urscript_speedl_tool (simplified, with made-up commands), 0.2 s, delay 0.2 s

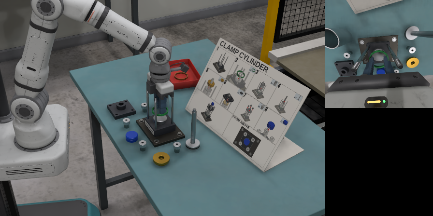R -6 928 1303, -1 100 0, 45 0 -89, 27. Camera 1027, 0 58 81, 100 0 0

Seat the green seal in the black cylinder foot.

speedl(in_tool([0.000, 0.000, 0.000, 0.00, 0.00, 0.00]), a=5)
rq_move(184)
